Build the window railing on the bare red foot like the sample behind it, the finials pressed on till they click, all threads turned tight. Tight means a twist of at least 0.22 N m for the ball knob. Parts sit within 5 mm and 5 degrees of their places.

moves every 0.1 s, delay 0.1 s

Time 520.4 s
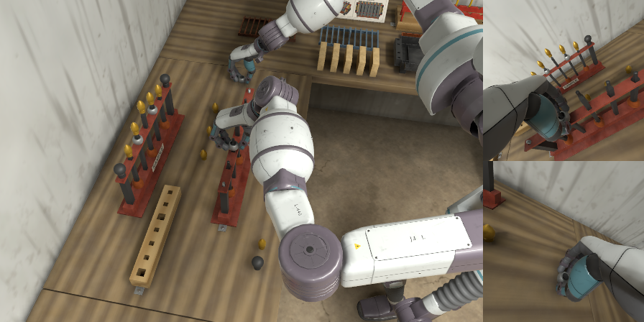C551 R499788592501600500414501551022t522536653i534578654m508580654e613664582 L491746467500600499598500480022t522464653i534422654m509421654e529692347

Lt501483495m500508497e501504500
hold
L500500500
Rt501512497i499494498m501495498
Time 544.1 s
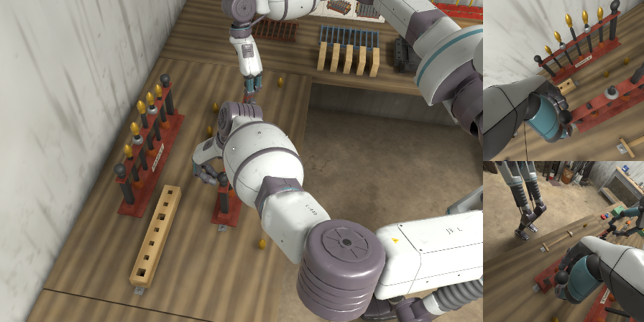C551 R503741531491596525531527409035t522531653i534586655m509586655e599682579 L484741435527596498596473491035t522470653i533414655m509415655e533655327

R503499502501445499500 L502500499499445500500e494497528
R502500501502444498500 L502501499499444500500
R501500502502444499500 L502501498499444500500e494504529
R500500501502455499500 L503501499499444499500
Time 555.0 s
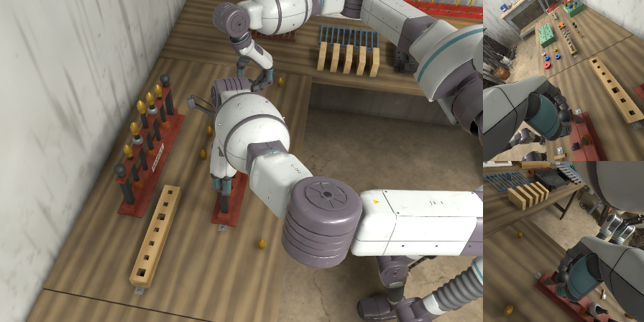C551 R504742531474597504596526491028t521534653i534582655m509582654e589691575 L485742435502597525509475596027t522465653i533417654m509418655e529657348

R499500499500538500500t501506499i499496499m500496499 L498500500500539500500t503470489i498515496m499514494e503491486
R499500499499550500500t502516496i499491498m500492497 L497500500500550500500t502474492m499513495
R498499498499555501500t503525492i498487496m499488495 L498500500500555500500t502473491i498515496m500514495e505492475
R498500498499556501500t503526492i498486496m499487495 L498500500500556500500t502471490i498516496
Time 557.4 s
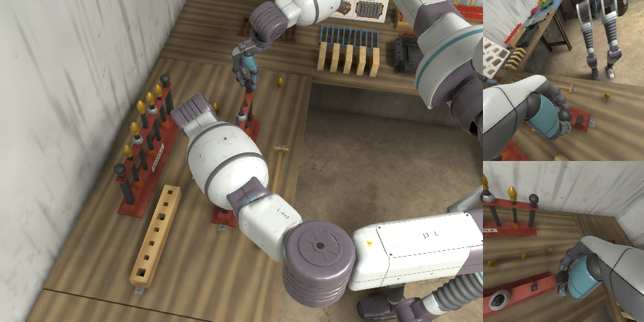C551 R504742532510597476461526588025t522536653i534581655m509581655e608671582 L484742435475596491411474463025t521464653i534418654m509419654e528675341

R502500500500556499500t501511497i499493498m499494498 L501500498498556500500
R502500499500556499500t501509497i499494498m499495498e470538490 L501500498498556500500t502480494i498511497m500509497e498491522
R503500498501549499500t501508498i499495499m500496499 L500500497498557500500t503475492i498513496m500511496
R502499498501529498500 L500500497498557500500t503473491i497514496m499512495e499487512
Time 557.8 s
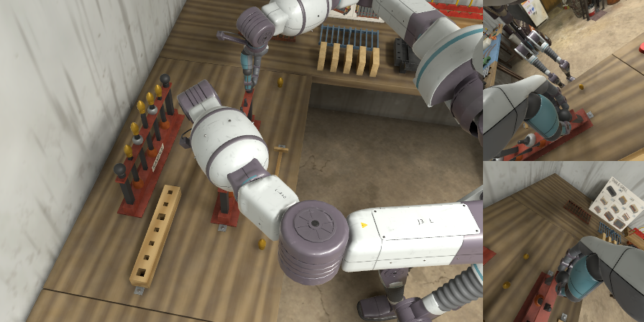C551 R504742532489597477535526590025t521535653i534581655m509581654e597686578 L485742436477597512412474541024t521463653i534418654m509420654e527673349

Rt502513497i499493498m500494498 L500499498498549500500
Rt502514497 L500499498498529501500
Rt501512497 Li498515496m500512496
hold
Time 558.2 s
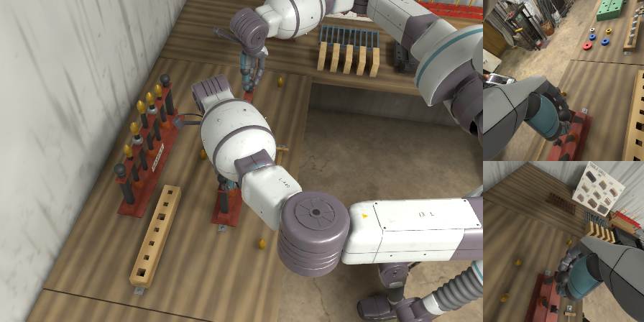C551 R504742532488597478543525587025t522536653i534581655m509581655e595688578 L485742435484597520440474576024t521463653i533418654m508420654e527670350

Rt501511498
Rm500495498 Lt503475492i498514496m500511496
Rt501510498i499494499 Lt502477493i498513496m500510496
Rt501509498i499495499 Lt502479494i498512497m500509497
Rt501508498m500496498 L500499499t502480494i498511497m500508497
Rt501506499i499496499m500497499 Lt502481495
Rt501505499i499497499 Lt502485496i499509498m501506498
Rm500498499 Lt501488497i499507498m501504498
Rt500504499 Lt501489497
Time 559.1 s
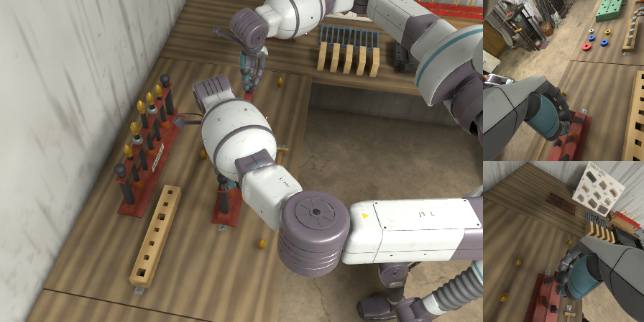C551 R504742532489597478543525587026t522535653i534581655m509581655e595688578 L485742435483597520440474576025t521464653i534418654m509420654e527670350

R500499499t500502500i500499500m500499500 Lt500495499i499503499m500502499
Rt500501500i501500500m500500501 L499499499500500499500t500499500i499500500m499501500
R499499499500492501500t500499500i500501500m500501500 L500499500500492499500t500501500m499500500
R499500500500480500500 L501499500500480500500i500499500e500502500
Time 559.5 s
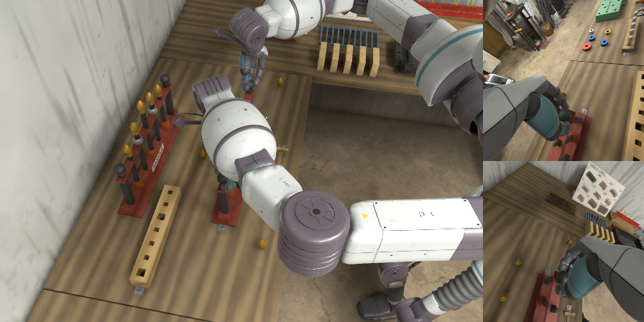C551 R504742531489597478542525587028t522534654i534582655m509582655e595688578 L485742435484597520439475575027t521465653i533417655m508419654e527670350

R499500500500465500500t500498500i499501500m500501499 L501500501500466500500t500501500m500499500
R498499500500453500500t500498500i500502500m500502500 L500500502500453500500t501501500i500498500m500498500e500508496
R498499500500446501500t500496500i500503500m500504500 L501501502500446500500t501502500i500497500m500497500
R498500500500444501500t500497500 L500500502501444500500i500498500e501508485
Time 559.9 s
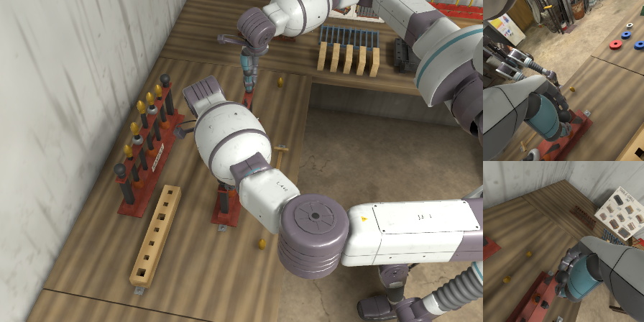C551 R504742531503597475490525596032t522532654i534584655m509584655e603678581 L485742435475597507409474531030t521467653i533415655m508417655e527673349

R498499499500445501500 L499500502501445500500t500501500m500499500
R498499499499446501500m500499500 L499499502501446500500t500501500i500501500e503502477
R498499499499448501500i500499500m500499500 L499501502501448500500t500501500i500502500m501500500
R499499499499451501500e517478501 L498500501501451500500e505497472
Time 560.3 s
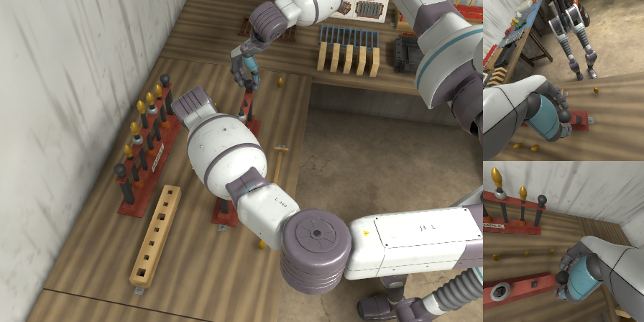C551 R504742531521597485424526559036t522530654i534586655m509586655e613663582 L484742435477596486414473456033t521468653i533414655m508415655e528674340

R499500499499453501500t500501500 L498501501502453500500i500501500
R499500499499455501500 L498500500502455500500e506491473
R500500499499457500500 L498500500501456501500e506482476
R500499499499457500500 L498499500501457501500e506474480
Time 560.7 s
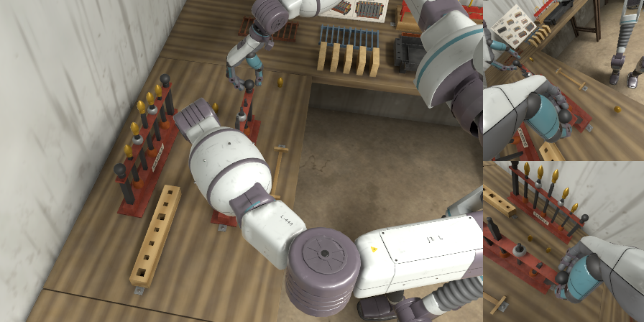C551 R504742531526597502403526498034t522531654i534585655m509585655e616660582 L484742435491596475462473412033t521469653i533415655m509415655e530670331

R500500498499457500500 L499500500501457501500
R499500498499457500500 L498499499501457501500e507475484
R500500498499458500500 L499501499501458501500
R500500499500459500500 L498500498501459501500e506472493
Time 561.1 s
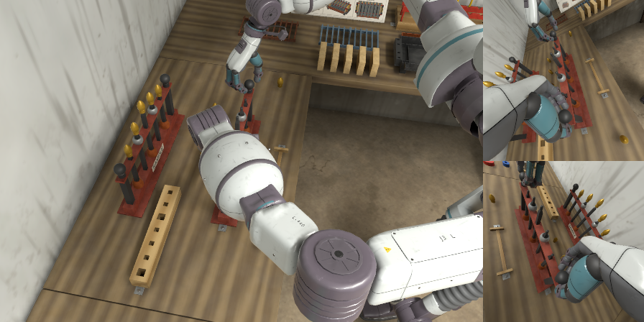C551 R504742531520597517424526441034t522531654i534585655m509585655e613664582 L484742435507596473522472406033t521469653i533415655m509415655e533659325

R501500499500459499500 L499501498501459501500
R501500499500458499500 L499500499500459501500e504472504
R501501499500458499500 L500501499500459500500e502484504
R502500500501457499500 L500500499500457501500e498510500
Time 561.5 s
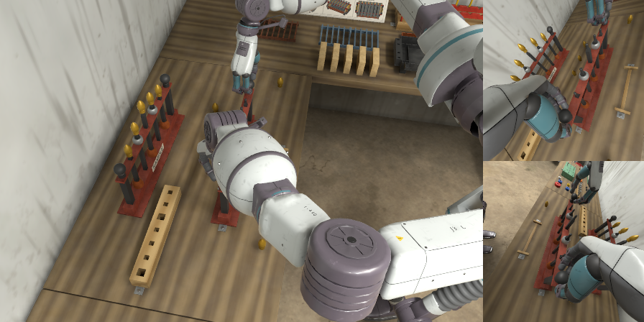C551 R504742531507597525471526408034t522531654i534585655m509585655e607673581 L484742435520596482572473436033t521469653i533415655m509415655e534649326

R502500499501454499500 L499500497500453501500
R502500499501452499500 L499500497500451500500
R502500500501449499500 L500498498500449501500
R502501502501447499500 L502501499499447500500e495493525
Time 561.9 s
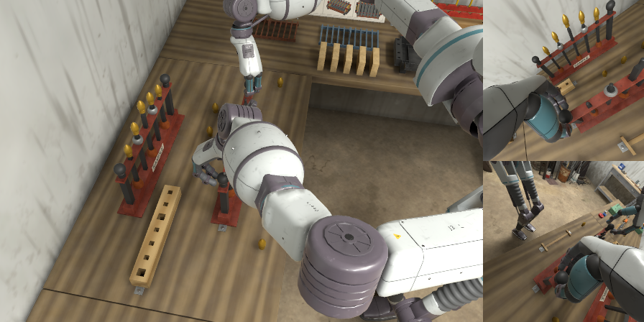C551 R504742531489596524536527410034t522531654i534585655m509585655e598684579 L484742434527596499596473496033t521469653i533415655m509415655e533652329

R502500502502446499500 L502501499499445500500
R502500502502445499500e480515491 L502500499499444500500e494499531
R501500501502444499500 L502500499499444500500
R501499501502451499500 L503500499499444499500e494505531
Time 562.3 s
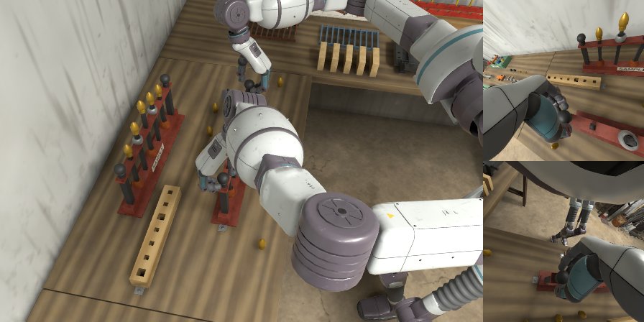C551 R504742531476596512585527455034t522531654i534585655m509585655e592690576 L484742435520596517576474560033t521469653i533415655m509415655e531651337

R501500500502471499500 L504502500499444499500
L503500500498451499500e496507523
L502501501498471499500
L501500501499490499500
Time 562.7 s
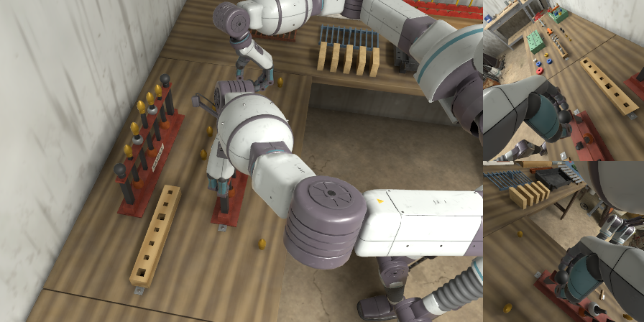C551 R504742531474597501596526498034t522531654i534586655m509585655e589692575 L485742435501597526506474596033t521469653i533415655m509415655e529654348

R500499500
hold
hold
hold
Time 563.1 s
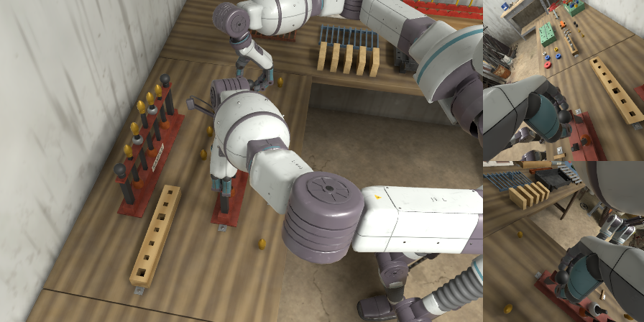C551 R504741531474597501596526498034t522531654i534586655m509585655e589692575 L485742435501597525503475597033t521469653i533415655m509415655e529654349

R499501501 L500501501
L500501501
R500501500
hold
hold
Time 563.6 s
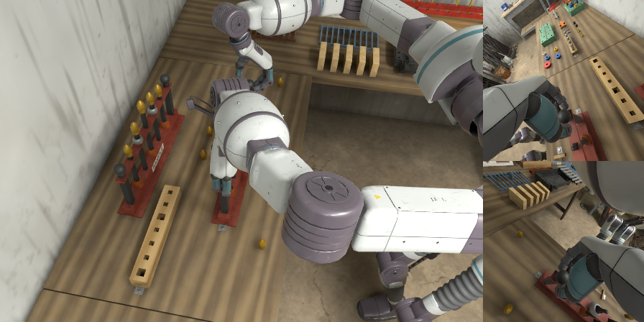C551 R504742531474597501597526498034t522531654i534586655m509585655e589692575 L485742435501597525503475597033t521469653i533415655m509415655e529654349

Rt500502500i500497500m500499500 Li500501500m500501500
R501500501t500505500i500494500m500495500 Lt500496500i500504500m500504500
Rt500506499i499496499m500497499 Li500505500m500505500
R500500500500502500500t501521494i498489497m500491496 L500500500500502500500t500499500i500501500m500501500
R500500499500512500500t502524492i498489496m499490495 L500500500500512500500t501489497i499505498m500505497
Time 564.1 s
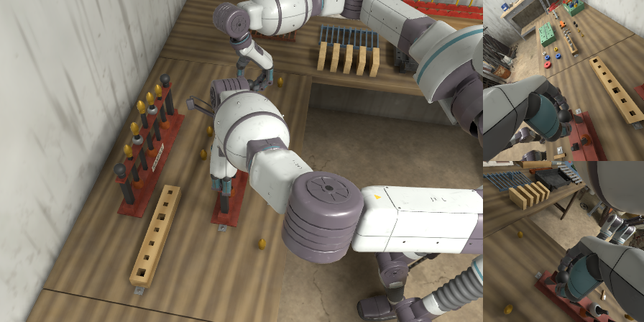C551 R504742531474597502596526497027t521535653i533582655m509582654e589692575 L485742435501597525504475597029t521467653i534418655m509418655e529654349

R500499499500524500500t502519494i499491497m500492497 L499500500500524500500t503474492i498512496m499511495
R500499499500538500500t502520494i499489497m499491497 L498500500500538500500t504464487i498519494m499517493e503492486
R499499498500550500500t503524492i498487496m500489496 L498499500501550500500t504462485i498520494m499517493
R499499498499555500500t504528490i498485495m499487495 L498499500501555500500i498520493e505492475
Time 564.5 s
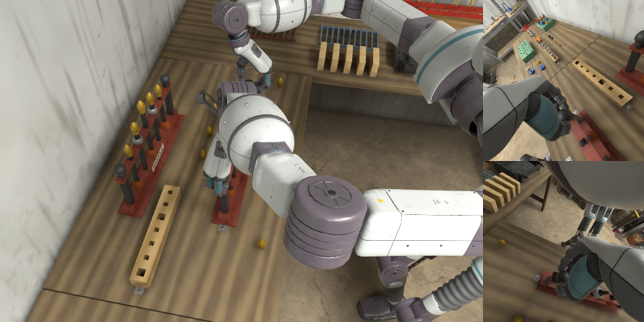C551 R504742532478596515582527450025t521536653i534581654m509582654e591690576 L485742435515597521551474582023t522463652i534418654m508420653e530652343

R498499498499556500500t504531489i498484495m500486495 L498500500501556501500t504464486i497521493m499517493
R498499499499556501500t504530489i498485495 L498500501500556501500t503469488i497519494m500515494e506500470
R498499500499556501500t504529490 L499500502501556500500t502473490i498516495m500513495e506502472
R498499500499553501500t504527491i497487496m499487495 L499500502501553500500t501477492i498514496m500510496
